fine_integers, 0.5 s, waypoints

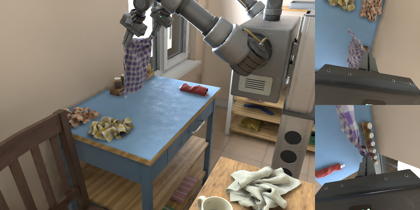R 634 -88 1109, 50 -1 -87, 87 1 50, 2. L 634 166 1109, 49 0 -87, 87 0 49, 2. Base. Camera -118 1179 1385, 45 -78 -43, -87 -50 -1
63377,-8820,110909,19200,19276,5090,181,63353,16606,110856,19307,19327,5109,217,0,0,0

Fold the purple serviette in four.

63429,-9713,110909,19201,19271,5088,0,63301,17499,110856,19376,19417,4982,0,-64,0,3
